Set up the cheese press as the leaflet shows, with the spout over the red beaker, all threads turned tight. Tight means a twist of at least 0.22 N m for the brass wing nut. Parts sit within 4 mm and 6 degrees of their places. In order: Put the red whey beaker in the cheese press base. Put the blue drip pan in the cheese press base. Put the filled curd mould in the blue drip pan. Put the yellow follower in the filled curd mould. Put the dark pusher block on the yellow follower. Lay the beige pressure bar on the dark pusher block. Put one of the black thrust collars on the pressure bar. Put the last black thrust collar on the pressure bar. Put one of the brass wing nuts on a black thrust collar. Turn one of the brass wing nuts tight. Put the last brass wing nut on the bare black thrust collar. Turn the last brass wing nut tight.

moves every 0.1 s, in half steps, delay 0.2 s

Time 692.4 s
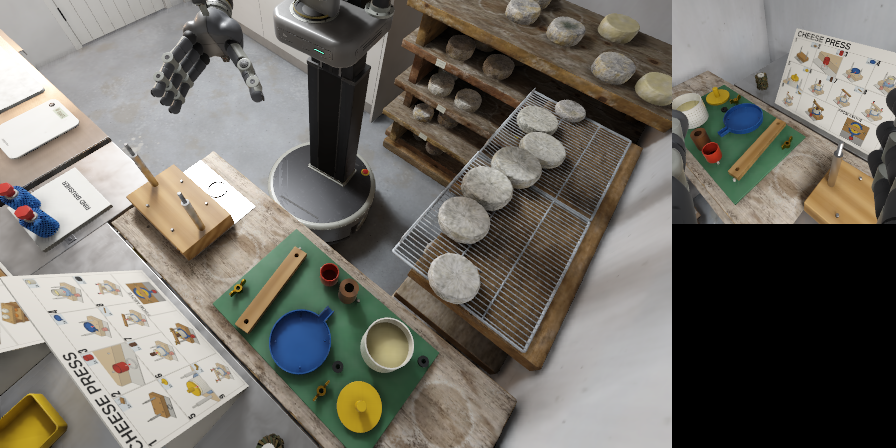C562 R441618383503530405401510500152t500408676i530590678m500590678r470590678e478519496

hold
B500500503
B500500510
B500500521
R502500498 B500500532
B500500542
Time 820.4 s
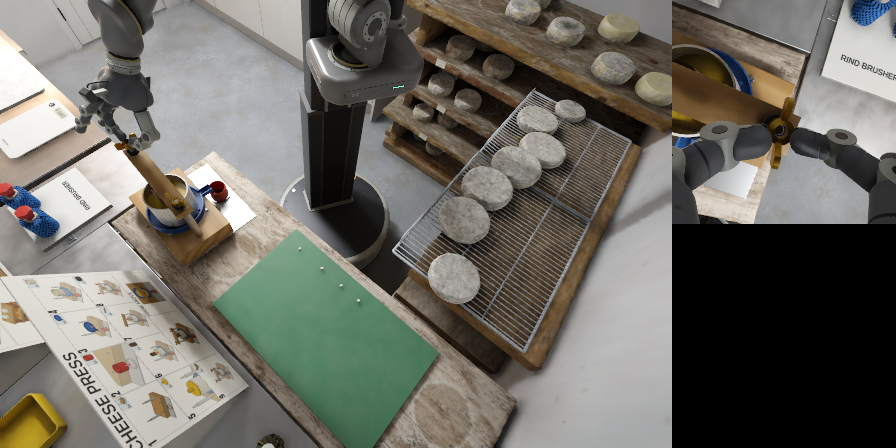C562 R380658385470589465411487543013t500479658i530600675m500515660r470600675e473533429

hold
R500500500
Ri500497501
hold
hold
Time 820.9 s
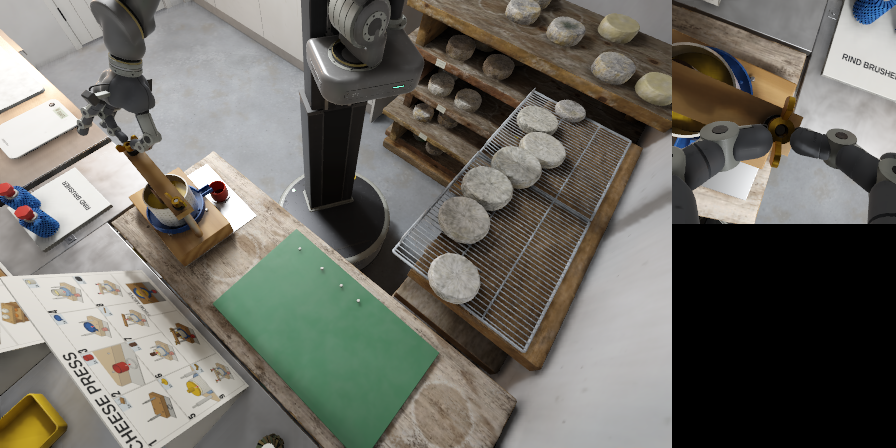C562 R380659385470589465411487543012t500479658i530598675m500515660r470600675e472533429

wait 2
R500498500t500504498m500494498
R500496500t500501500m500499500
R500492500t500499500m500501500
R498486500498498500500t500497500m500503500
R496478491500486500500t500495500m500505500
R495472485500472498500t500490500i500512494m500512500r500510494
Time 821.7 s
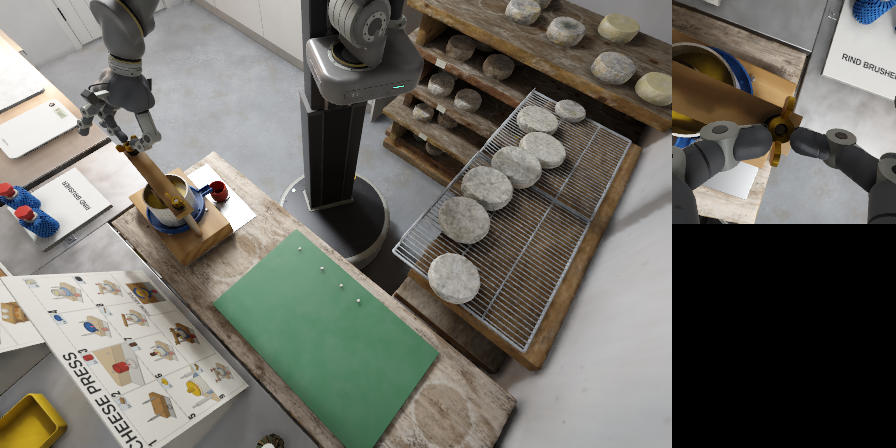C562 R380659385470589465411487543013t500479658i530596676m500515661r470600675e473533429

R494472499500466498500t500485502i500519489m500518501r500515491
R492474519500466498500t500484509i500519488m500522511r500515490
R476482536500466498500t500486511i500516489r500511492
R457494538500466498500t500492508i500511491
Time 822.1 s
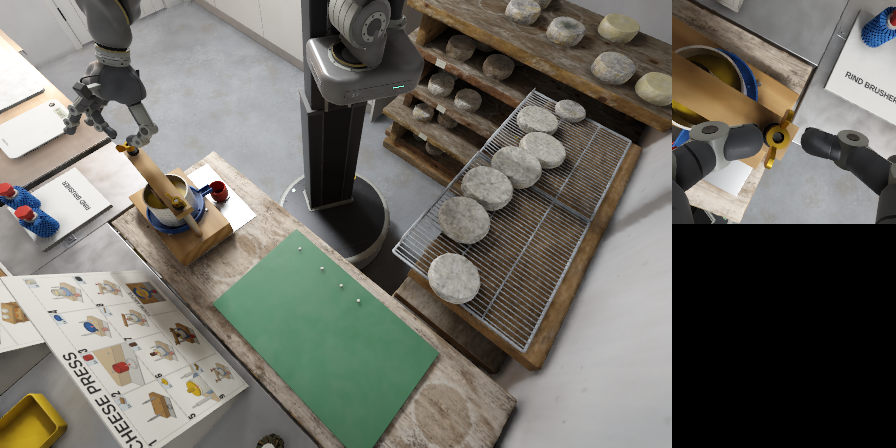C562 R379652384478589460404487524039t500467660i530609669m500530662r470611668e471533433

R446504521500466498500i500507494r500507495
R449510501502466498500t500499502
R459526501502468500500t500505499i500503497r500505495
R477542503502468502500i500503497r500506495
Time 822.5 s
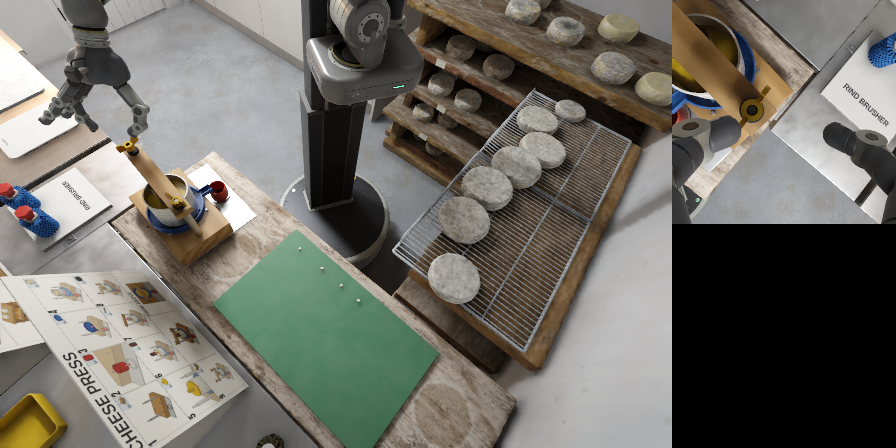C562 R372651389489589457401489502069t500450670i530620661m500542672r470617663e462537435

R503542505503466505500t500515496
R522536503505462507500t500519495i500503497
R530532486504462509500t500516497i500503497
R525528467502462511500i500503497
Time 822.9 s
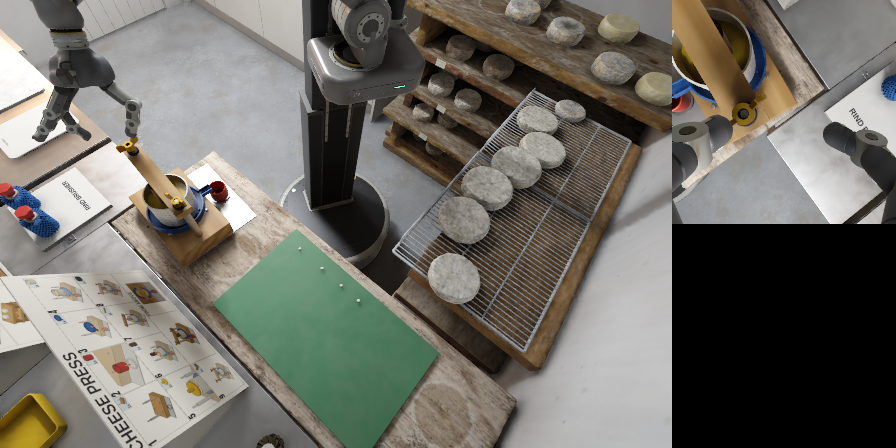C562 R372652386506590456403494475066t500453668i530618662m500542672r470625657e453545435

R512524443500462508500t500504502i500503497
R498522422499462504500t500501504i500504496
R477522428499464504500t500499505
R462506455497466503500t500494504i500506495
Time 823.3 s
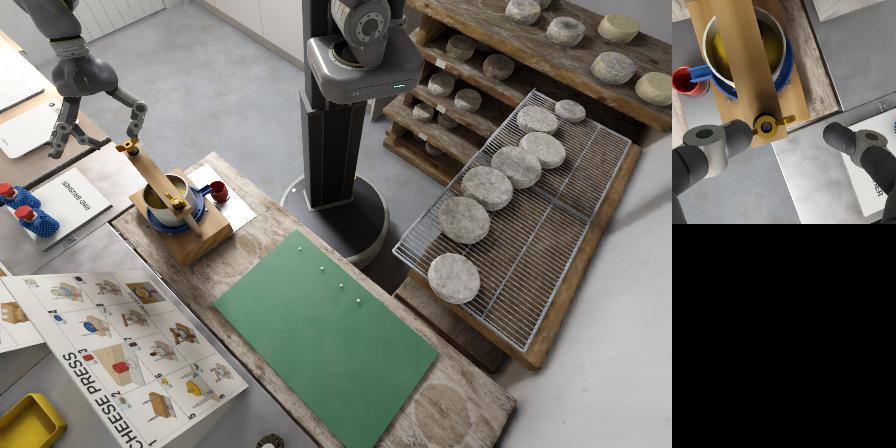C562 R376654379515590460414493450055t500464665i530616665m500542672r470625657e449550430

R461496490498466502500t500492503
R463500511500466500500
R471504529500468500500t500496500i500505496
R488504545500468500500i500505496
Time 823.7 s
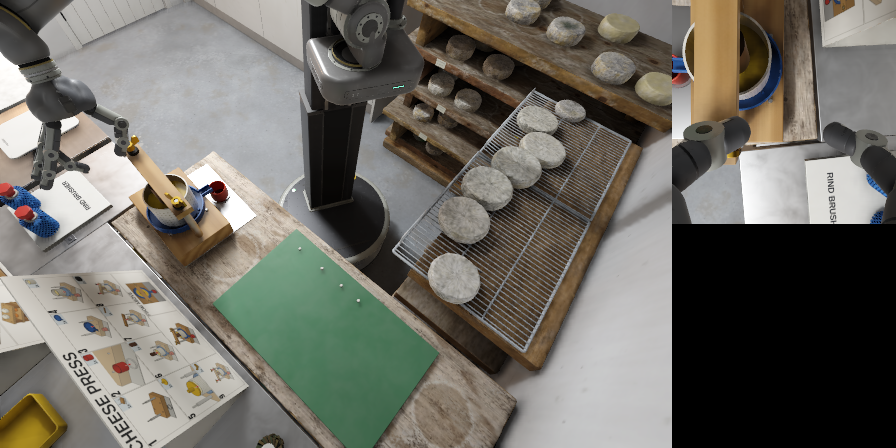C562 R369656371525590466430492429061t500458670i530617663m500542672r470625657e439565427

R514506548500466500500i500505496
R540504535500466498500t500498500i500504496
R556500514502470498500i500503497
R562500497502476498500t500497500
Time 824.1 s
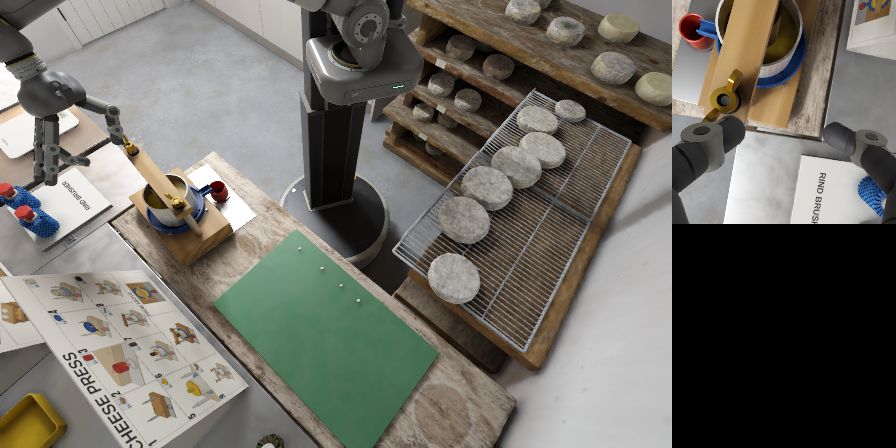C562 R369657380533590473450493414062t500457669i530622659m500542672r470625657e437567429

R552500478500486500500
R537500463500496500500
R515500450
R493500447t500501500
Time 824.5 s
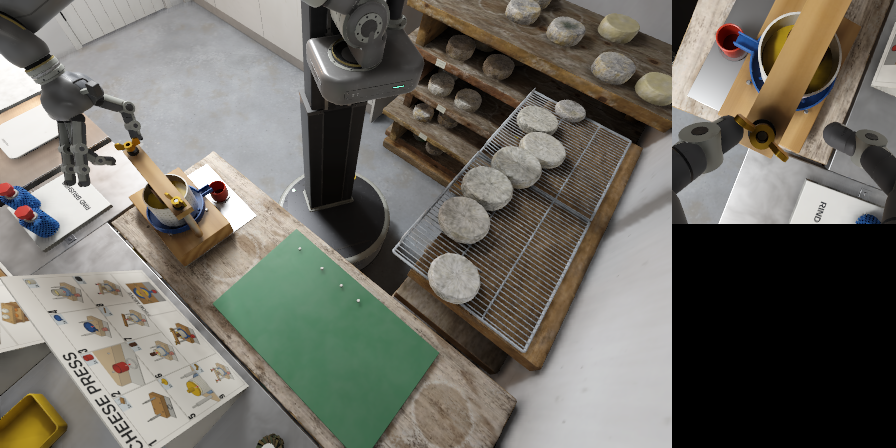C562 R381657378537590479464493407065t500454669i530624657m500542672r470625657e442561427

R470500459t500502500
R454500474t500504500
R449502499
R453502521t500506499
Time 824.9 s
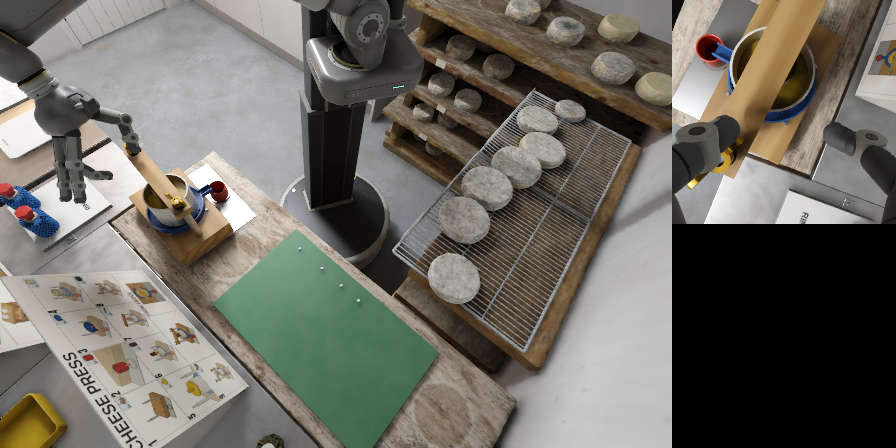C562 R378657368538590480463494407067t500452670i530625657m500542672r470625657e438570422

R465504542
R481504553
R507502555
R529500545
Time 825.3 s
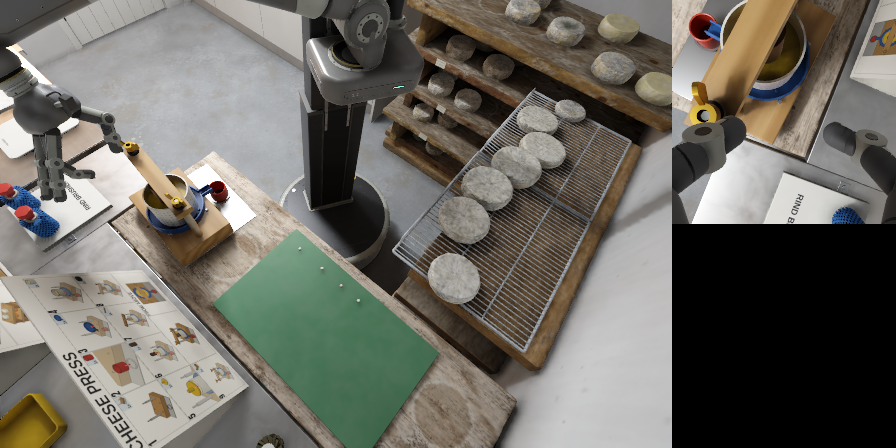C562 R370657373537590480463494407060t500459669i530625657m500542672r470625657e434575424

R546498524t500498501
R553498503
R547500479t500497501
R537500463
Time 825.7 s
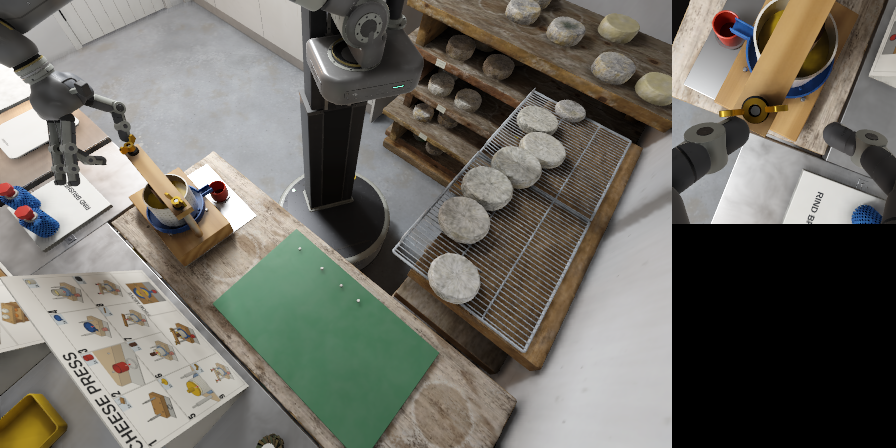C562 R376657381537590479463494407060t500459668i530625657m500542672r470625657e439563428

R515500450t500499500
R497500448
R493500468
R496500489t500502499
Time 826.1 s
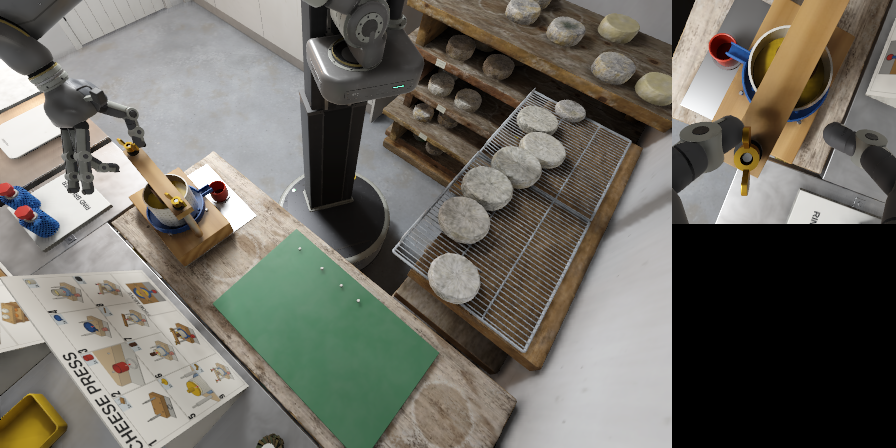C562 R382657372537590479463494407063t500456669i530625657m500542672r470625657e441563424

Rt500502499
Rt500503499
R496500499
R477500491
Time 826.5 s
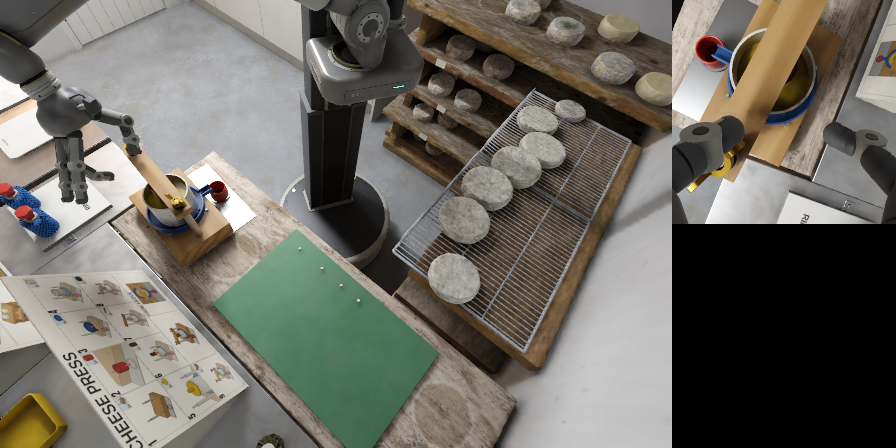C562 R381657370537590479463494407063t500456669i530625657m500542672r470625657e441564423

R458500487
R449502499
R451504518
R465502540
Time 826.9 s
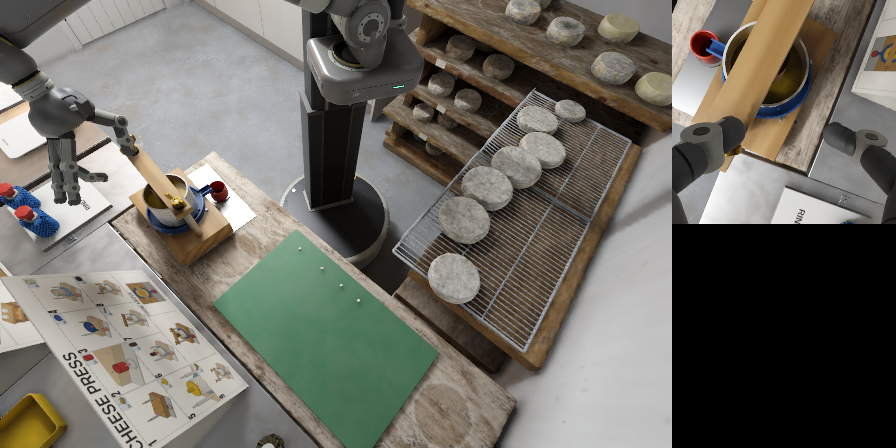C562 R375657368537590479463494407062t500457669i530625657m500542672r470625657e436573422

R483502554
R507502553
R530502543
R546500524t500498500
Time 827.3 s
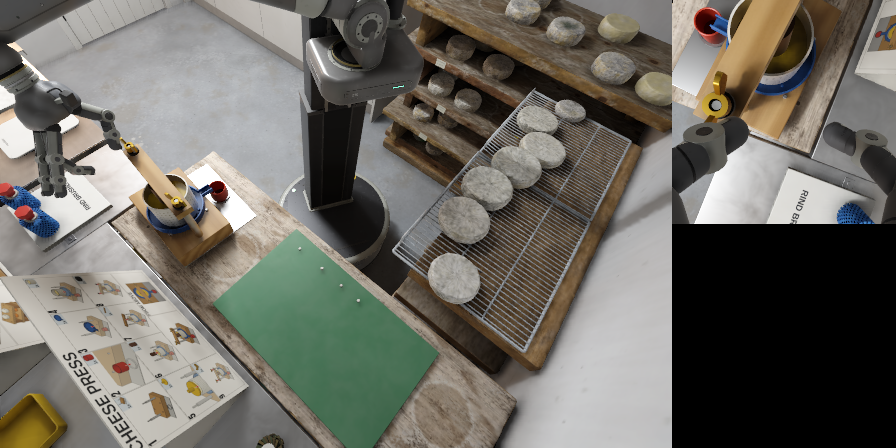C562 R369657375537590479463494407059t500460668i530625657m500542672r470625657e434575424

R554498505
R549498480t500497501
R535500460
R513500448
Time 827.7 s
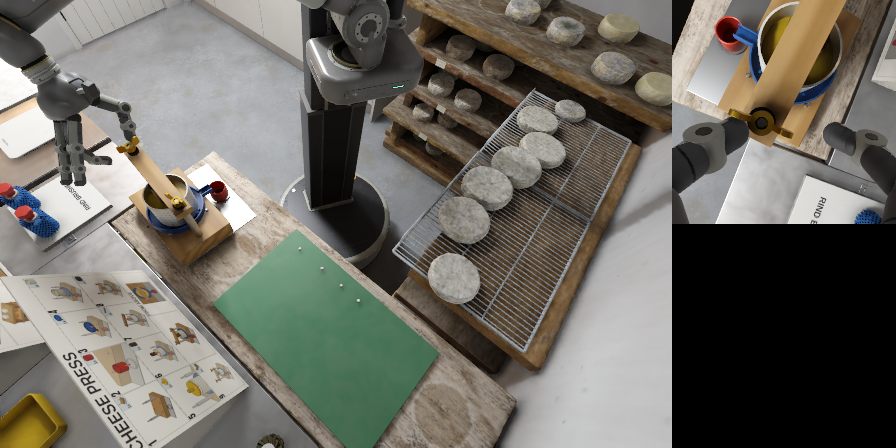C562 R378657381537590479463494407060t500459668i530625657m500542672r470625657e439563428

R491500447t500501500
R470500459
R454502476
R449502499
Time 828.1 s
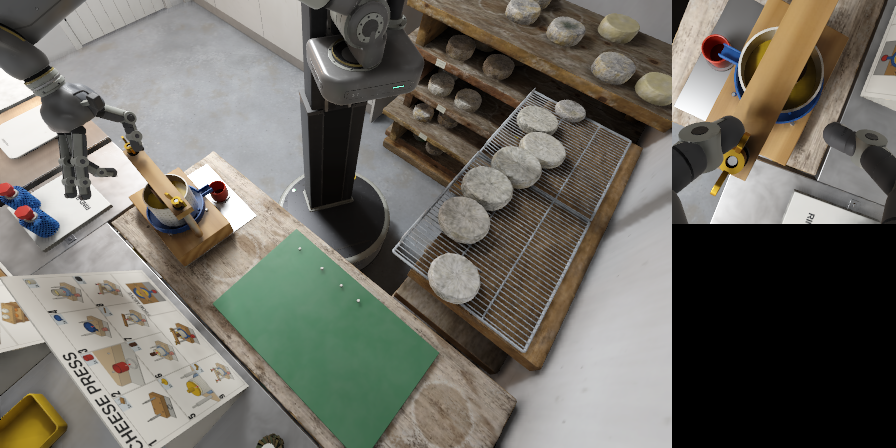C562 R380657370537590480463494407063t500456669i530625657m500542672r470625657e439567423

R453502521t500503499
R465502542
R482504555t500502498m500496494
R512508558t500506493m500488488
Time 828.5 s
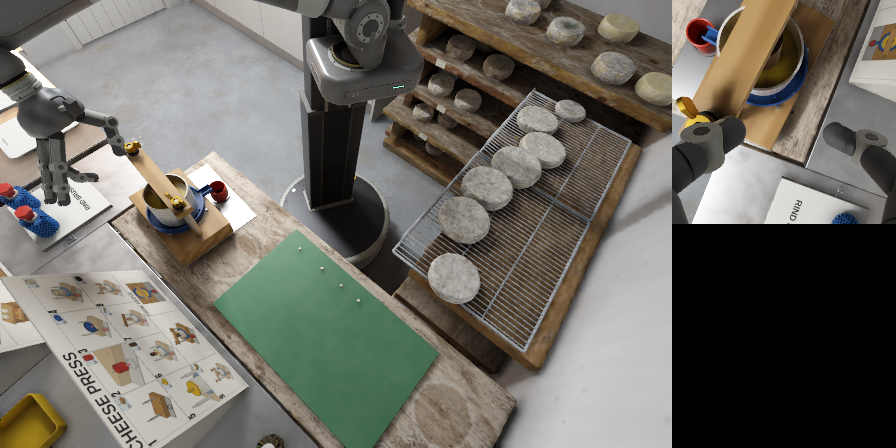C562 R372657369538590480463494407061t500458668i530625657m500542672r470625657e435576422

R538512551t500508490m500488490
R555512528m500490494
R556508508t500503496m500493498
R536504502t500501500m500495500
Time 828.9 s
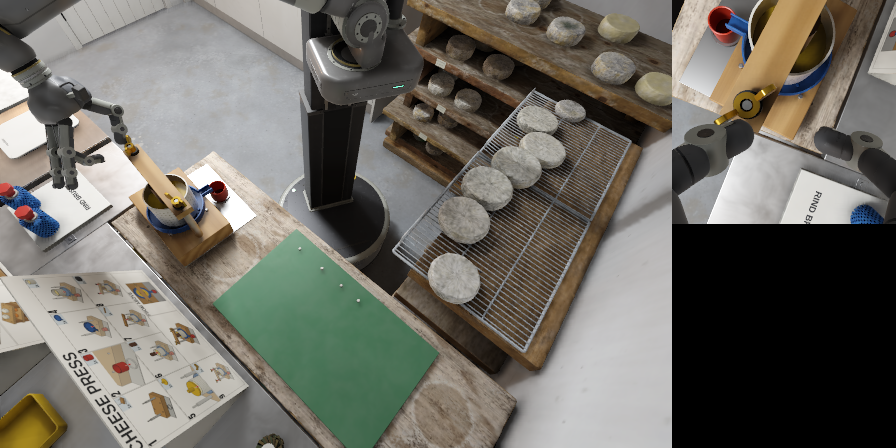C562 R373659380537590479463494407042t500466662i530625657m500532662r470625657e436569428

R513504507500502500500t500497504m500499500
R499504512t500493507i500498502m500498499r500498501
R497504514t500498502i500493506m500492497r500495504
Rt500508495i500493506m500487495r500493506
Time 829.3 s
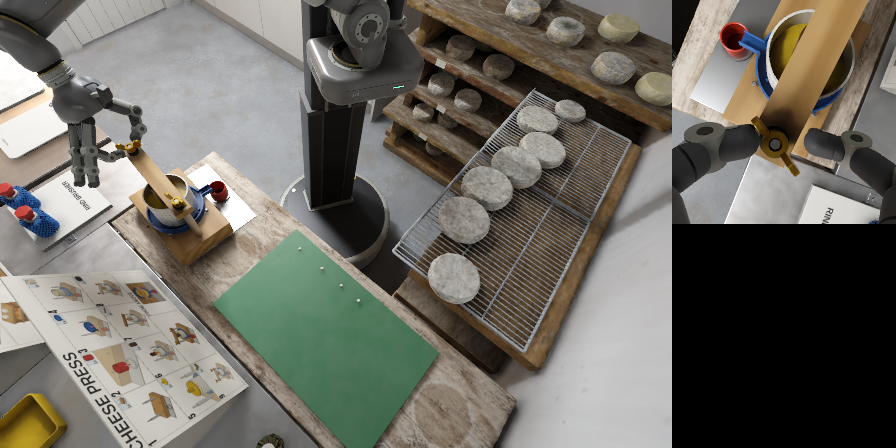C562 R381661382537590479463493407033t500469658i530625657m500525660r470625657e441561429

Rt500505496i500502498m500500501r500503498
Rt500500498m500498502
Rt500499500i500502498m500496501r500501499
R500500502500504500500t500500499i500494505m500494499r500497503
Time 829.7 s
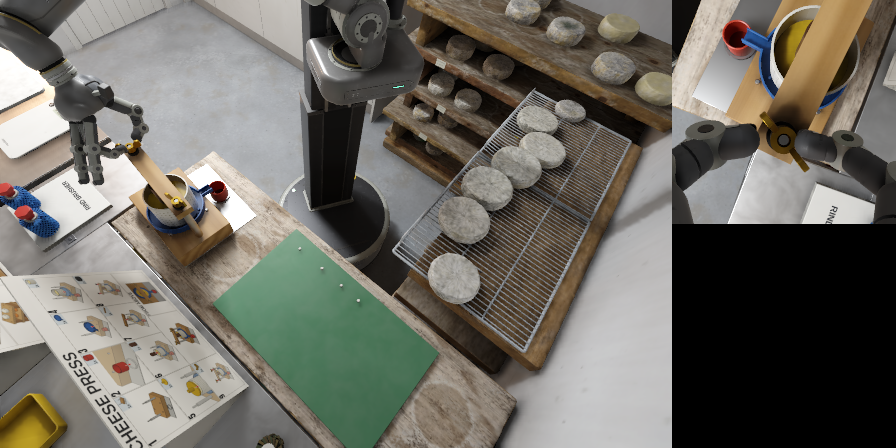C562 R380661384537590479462494408025t500470657i530621660m500519658r470622660e441561430

R500500500500516500500t500505500i500502499m500505501r500501499
R500500502500530500500m500508501
R499498504500538500500m500508501r500503497
R500498502500538500500m500503500e515474515
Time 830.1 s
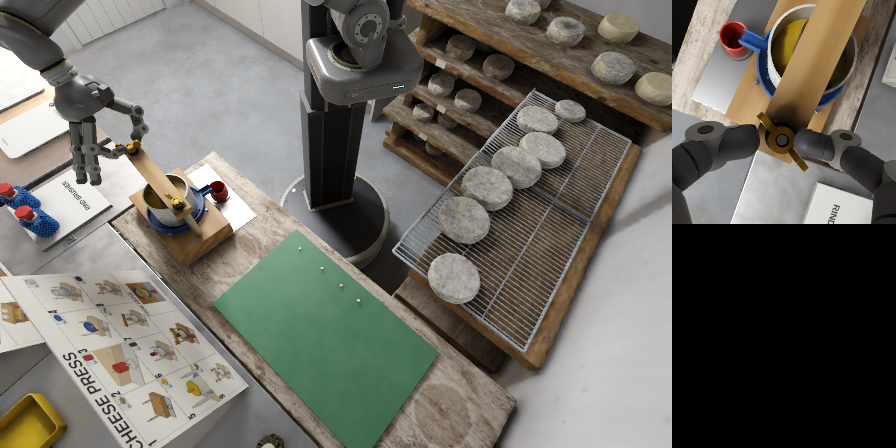C562 R380661383536590477458494410025t500470657i530620661m500518659r470622660e441560430

R502500500500538500500m500499500
R502500498500538500500
R502498498500538500500
R502498500500538500500t500501501
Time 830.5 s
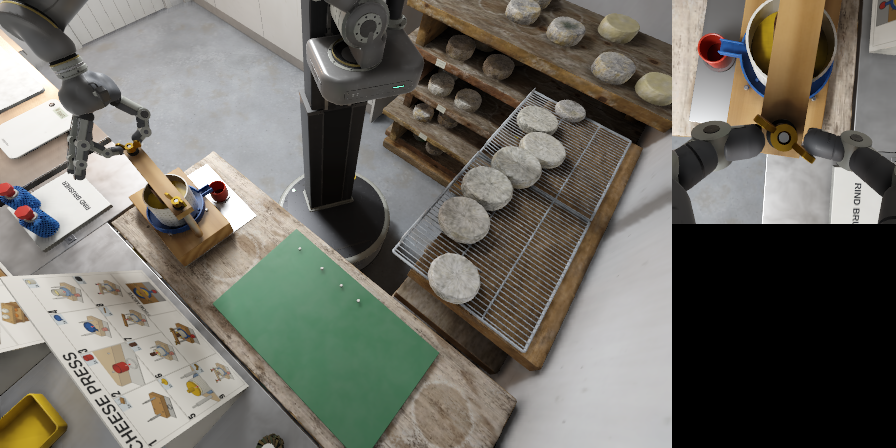C562 R380661384528590468434494425028t500473658i530624657m500525660r470624657e445554433

R500498500500538500500
R502500500500536500500t500502500
R502500500500536500500
R500500500500538500500
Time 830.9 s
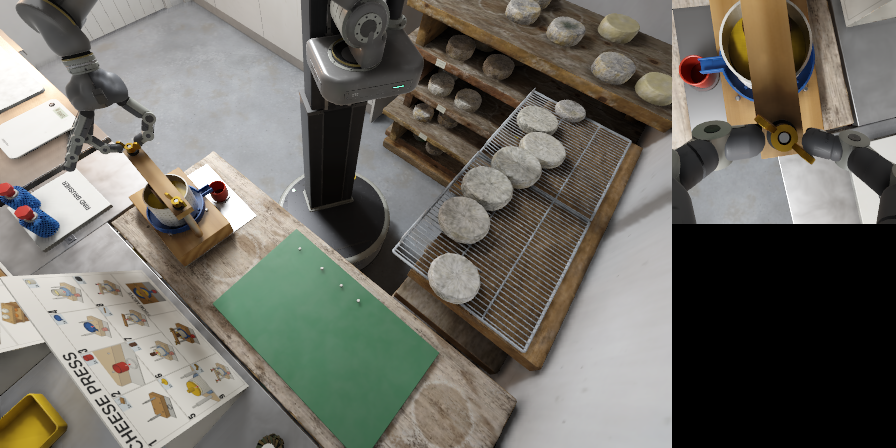C562 R380661384518590461415495448027t500474658i530624657m500524660r470625657e450549434

R500500500500538500500
R502500498500536502500
R502500500500536502500
R500498500500538500500
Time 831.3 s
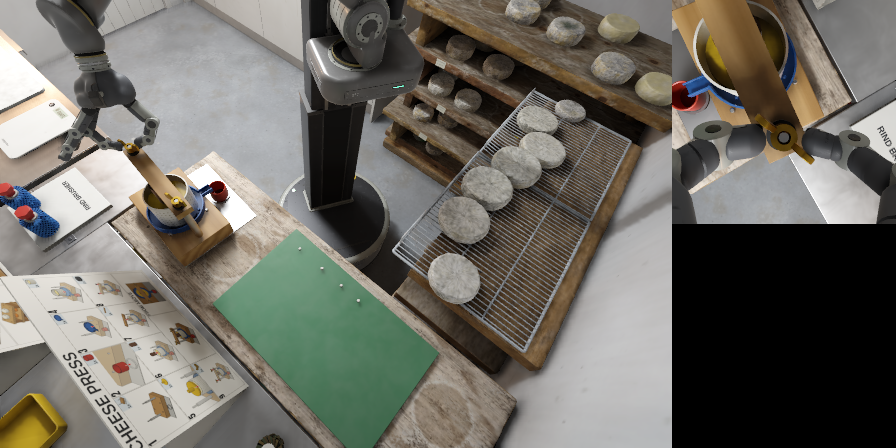C562 R380661384506590457403495474026t500474658i530624657m500524660r470625657e455544433

R500498500500538500500
R500498498502536500500
R502500498502538500500t500501499
R500500498500538500500
